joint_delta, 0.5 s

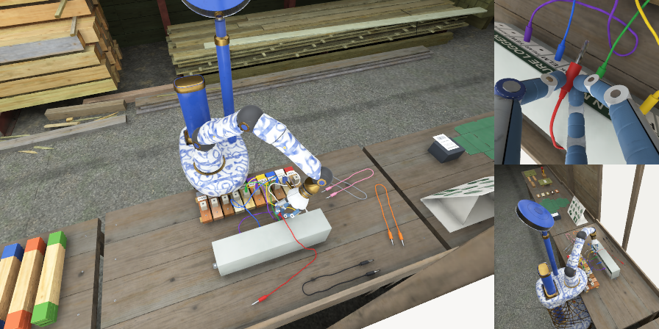R joints -39 42 4 83 -22 81 -30, 445 230 151, -7 -51 -86, 14 85 -52, 5, tips 0 -21 146, 6 1 148, -4 2 146. Torso joints 578. Base. Camera 898 -41 1092, -61 17 -77, 30 95 -3

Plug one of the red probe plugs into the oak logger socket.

R428467438566545434839513t500519491i472486478m525486480 B500500500
